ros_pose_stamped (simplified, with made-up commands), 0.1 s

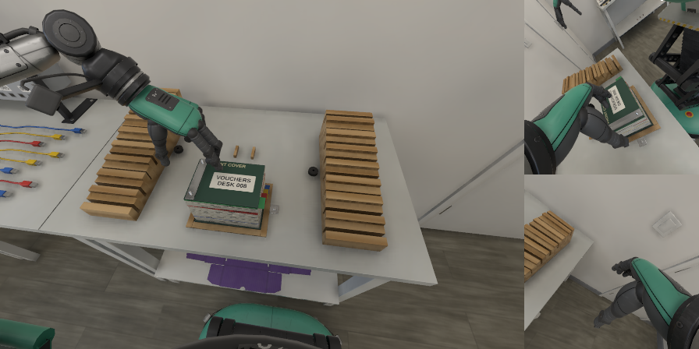R 404 -404 258, 1 1 -100, 100 0 1, 96, tips 15 -12 123, 21 106 124, 4 106 125, -13 107 122, -28 104 102. L 382 187 159, -8 -2 -100, -1 100 -1, 79, tips 17 4 125, 20 -102 125, 5 -79 123, -10 -40 66, -22 -39 59. Base. Head 8 45. Camera 143 11 465, 59 10 -80, 14 -99 -2
right_pose: {position: {x: 0.4039, y: -0.4039, z: 0.2579}, orientation: {x: -0.705, y: -0.709, z: -0.008, w: 0.001}}
right_gripper: {position: 0.0960}
right_thumb: {thumb_x: 0.0150, thumb_y: -0.0120, thumb_z: 0.1231}
right_index: {index_x: 0.0211, index_y: 0.1056, index_z: 0.1242}
right_middle: {middle_x: 0.0040, middle_y: 0.1063, middle_z: 0.1253}
right_ring: {ring_x: -0.0125, ring_y: 0.1067, ring_z: 0.1216}
right_little: {little_x: -0.0281, little_y: 0.1044, little_z: 0.1022}
left_pose: {position: {x: 0.3816, y: 0.1869, z: 0.1585}, orientation: {x: 0.006, y: -0.999, z: 0.007, w: 0.042}}
left_gripper: {position: 0.0793}
left_thumb: {thumb_x: 0.0172, thumb_y: 0.0037, thumb_z: 0.1249}
left_index: {index_x: 0.0195, index_y: -0.1018, index_z: 0.1251}
left_middle: {middle_x: 0.0047, middle_y: -0.0793, middle_z: 0.1231}
left_ring: {ring_x: -0.0103, ring_y: -0.0405, ring_z: 0.0657}
left_little: {little_x: -0.0216, little_y: -0.0394, little_z: 0.0592}
base: {forward: 0.0000, left: 0.0000, turn_left: 0.000}
head: {pan: 0.139, tilt: 0.785}

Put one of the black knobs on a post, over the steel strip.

right_thumb: {thumb_x: 0.0149, thumb_y: -0.0120, thumb_z: 0.1231}
left_gripper: {position: 0.0960}
left_thumb: {thumb_x: 0.0152, thumb_y: 0.0127, thumb_z: 0.1229}
left_index: {index_x: 0.0236, index_y: -0.1055, index_z: 0.1247}
left_middle: {middle_x: 0.0068, middle_y: -0.1043, middle_z: 0.1251}
left_ring: {ring_x: -0.0103, ring_y: -0.0406, ring_z: 0.0650}
left_little: {little_x: -0.0213, little_y: -0.0394, little_z: 0.0592}
base: {forward: 0.0002, left: 0.0002, turn_left: 0.000}
head: {pan: 0.140, tilt: 0.784}
